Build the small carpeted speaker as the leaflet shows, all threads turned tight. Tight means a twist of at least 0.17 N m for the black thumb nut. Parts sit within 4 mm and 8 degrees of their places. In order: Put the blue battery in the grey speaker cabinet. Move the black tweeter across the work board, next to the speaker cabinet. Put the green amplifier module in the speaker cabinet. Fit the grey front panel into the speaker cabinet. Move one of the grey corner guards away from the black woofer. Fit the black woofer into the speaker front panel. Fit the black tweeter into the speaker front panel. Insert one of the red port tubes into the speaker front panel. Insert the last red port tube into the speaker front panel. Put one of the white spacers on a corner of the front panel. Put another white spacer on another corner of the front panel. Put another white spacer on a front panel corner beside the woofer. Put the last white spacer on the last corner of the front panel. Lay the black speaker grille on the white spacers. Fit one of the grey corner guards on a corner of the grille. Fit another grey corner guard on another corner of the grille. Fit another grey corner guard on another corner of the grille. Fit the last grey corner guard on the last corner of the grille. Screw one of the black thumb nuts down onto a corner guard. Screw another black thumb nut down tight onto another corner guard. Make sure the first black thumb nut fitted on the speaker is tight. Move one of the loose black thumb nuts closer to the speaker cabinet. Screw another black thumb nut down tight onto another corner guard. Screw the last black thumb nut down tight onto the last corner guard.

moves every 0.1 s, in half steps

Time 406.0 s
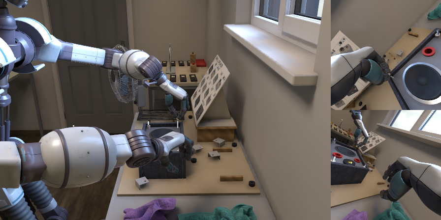C522 R507641478532588534560453565040t521527653i533588655m509588655e383582381 L508643587503599512402500518000t523450653i533431654m509432655e418596682

Lt499496499i499502500m500504499
L500500500500500498500
L499498498508500494500
L495498495515500489500
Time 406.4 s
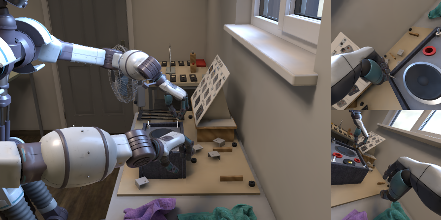C522 R507641478532588534560453565040t521527653i533588655m509588655e383582381 L508643587505599516402502518000t522450653i533431654m509432656e418596682

L494498492523500483500
L492500492528500480500
L492500490530500479500e522502477
L492502490530500479500e523502475
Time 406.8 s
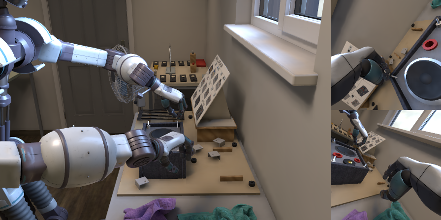C522 R507641478532588534560453565040t521527653i533588655m509588655e383582381 L507642587519592535403513520000t522450653i533431654m509432656e422597678

L494504490528500480500e520508476
L494508492523500481500e518512478
L495506495518500486500
L497502497513500491500
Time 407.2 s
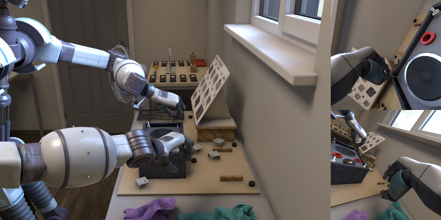C522 R507641478532588534560453565040t521527653i533588655m509588655e383582381 L506643586530583548405521523000t522450653i533431654m509432656e426599674

hold
L498502500502500499500
L500500500
hold
hold
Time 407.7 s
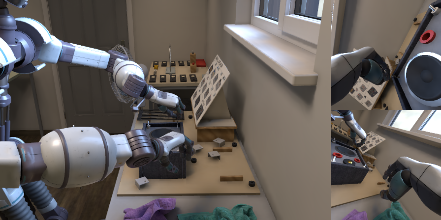C522 R507641478532588534560453565040t521527653i533588655m509588655e383582381 L506643586531581550405522523000t522450653i533431654m509432656e426600673

hold
L494482509500504500500
L486468521500510500500
L472482545500520500500
